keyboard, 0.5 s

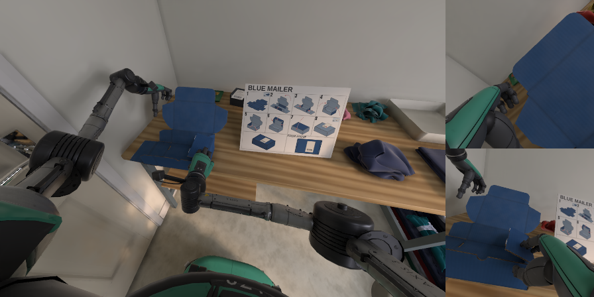R -119 479 355, -28 82 50, 38 -38 84, 48, tips 17 45 123, 21 106 124, 5 110 124, -11 108 121, -21 38 54. L -293 389 651, 5 99 14, -35 14 -93, 96, tips 17 31 114, 23 -81 105, 5 -84 111, -13 -79 106, -31 -69 91. Base. Head 12 42. Camera 1329, -1 74 68, 100 2 0

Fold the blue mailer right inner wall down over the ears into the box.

R> x18 thumb 0 4 -2 middle -4 -10 0 ring -6 -4 3 L> a9 f27 s27 k3 e2 x1
